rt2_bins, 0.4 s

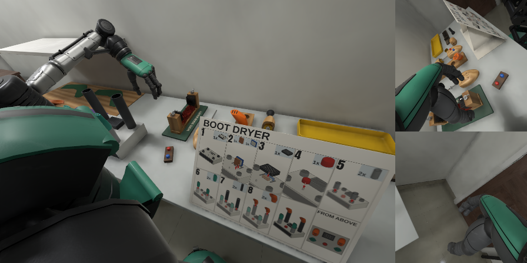R 437 -396 234, -1 1 -100, 82 -57 -1, 68, tips 15 5 124, 23 88 126, 6 88 125, -10 40 66, -21 39 60. L 325 591 259, 1 2 -100, -40 92 1, 66, tips 15 -6 125, 24 -87 125, 6 -87 126, -10 -40 66, -22 -39 60. Base. Head 46 38. Camera 117 62 534, 46 57 -68, 71 -69 -9

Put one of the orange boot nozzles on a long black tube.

0 128 128 128 128 128 128 73 128 128 128 128 128 128 128 128 128 128 128 128 128 128 128 164 68 104 128 130 71 80 128 128 128 128 128 128 128 128 128 128 128 128 128 128 128 128 128 128 128 128
